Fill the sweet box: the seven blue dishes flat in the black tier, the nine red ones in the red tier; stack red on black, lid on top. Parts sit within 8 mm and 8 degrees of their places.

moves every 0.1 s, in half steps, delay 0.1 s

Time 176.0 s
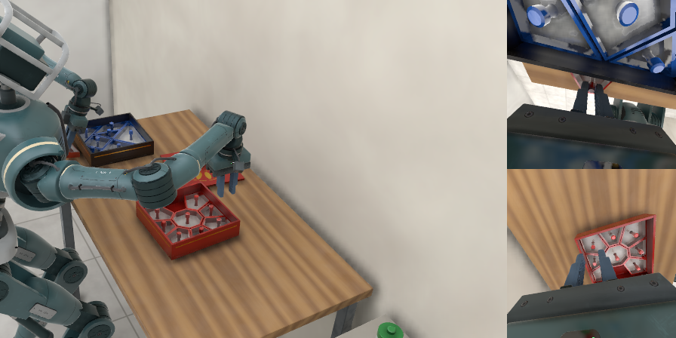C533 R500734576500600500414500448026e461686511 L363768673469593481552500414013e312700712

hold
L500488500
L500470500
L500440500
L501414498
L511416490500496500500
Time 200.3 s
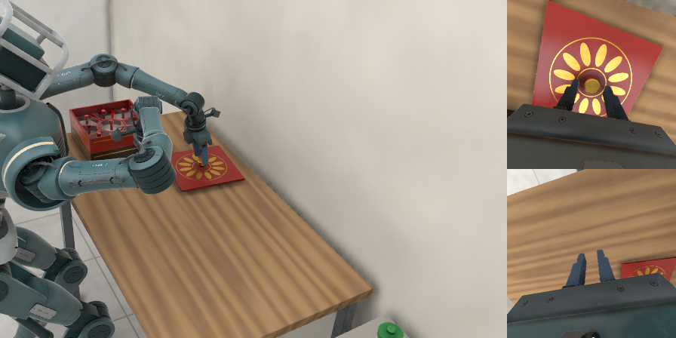C533 R445735589500600500449500586021e459678514 L479766664516598510552500414045e398696676

L500518500
hold
hold
L500500500500500500460
L500500500500500500460
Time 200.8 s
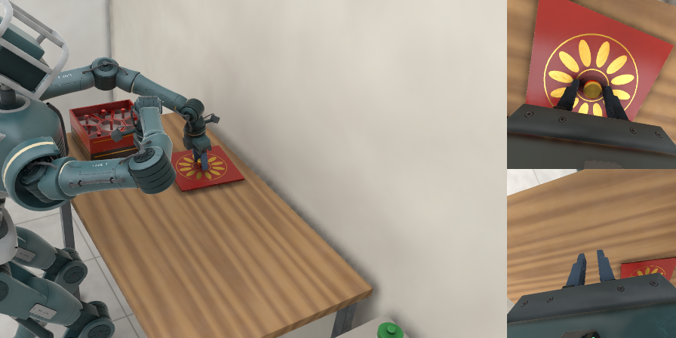C533 R445735589500600500449500586021e459678514 L479771664516598510552500414045e399698675

L500500500500500500460
L500500500500500500467
hold
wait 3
L500488500
L500472500
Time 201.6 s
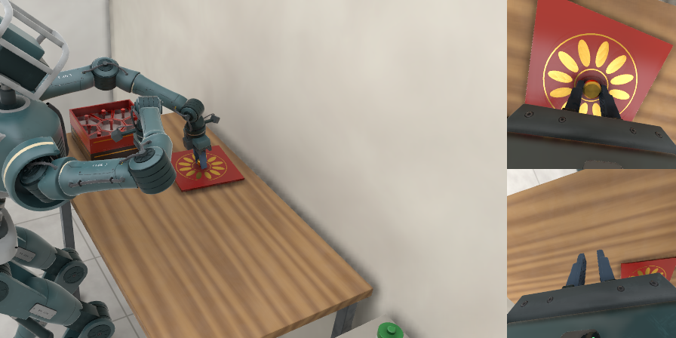C533 R445735589500600500449500586021e459678514 L479771664516598509551500414029e399698675

L500438500
L498408499
L494394501
L486396503
L469412509500498500500
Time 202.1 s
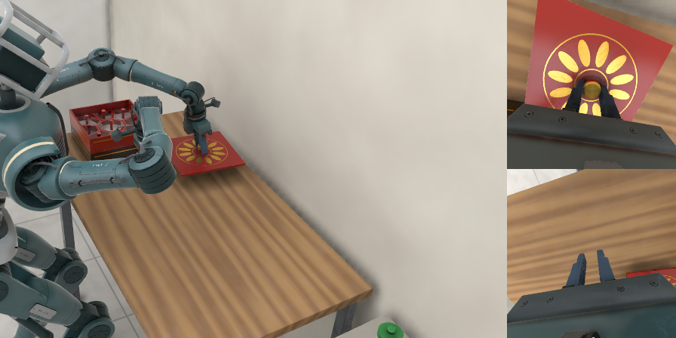C533 R445735589500600500449500586021e459678514 L478753664516598510552500414029e396689676

L450432516e454444535
R500500500 L426462527500498500500
L407484531500496500500
L395498535500496500500
L392500536500496500500
